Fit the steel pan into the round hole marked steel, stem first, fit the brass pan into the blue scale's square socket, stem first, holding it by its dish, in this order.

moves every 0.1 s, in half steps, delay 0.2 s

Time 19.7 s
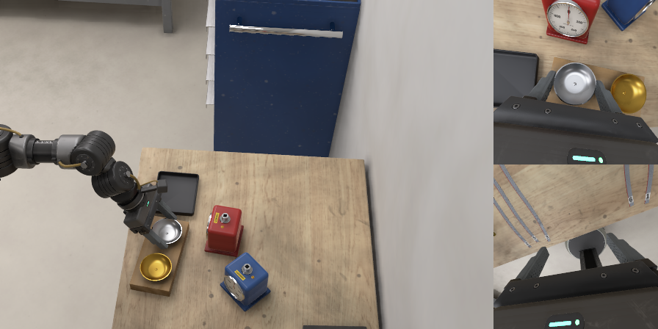C552 R447844342500600500479500402110e412736302 L470874487556582488479500402073e371822508

hold
hold
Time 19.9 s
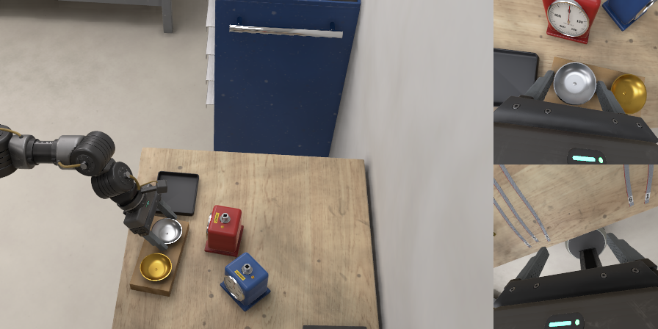C552 R447844342500600500479500402110e412735302 L470875487556582488479500402087e371822508

hold
hold
hold
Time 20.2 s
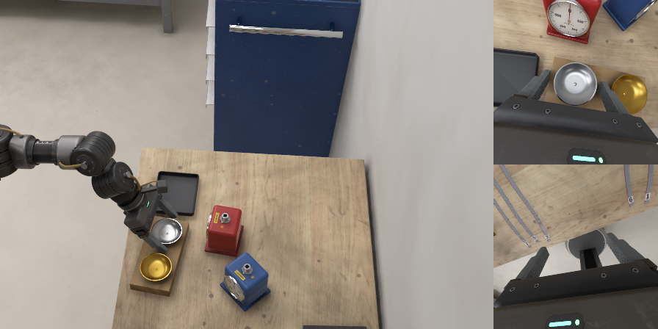C552 R447844342500600500479500402110e412736302 L470875487556582488479500402091e371822508

L500482500
L498462496
L495446480
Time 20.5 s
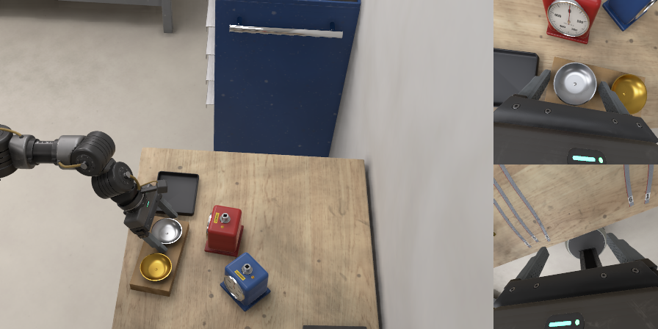C552 R447844342500600500479500402110e412736302 L470875487556582488479500402091e371822508

L490442458
L486456428
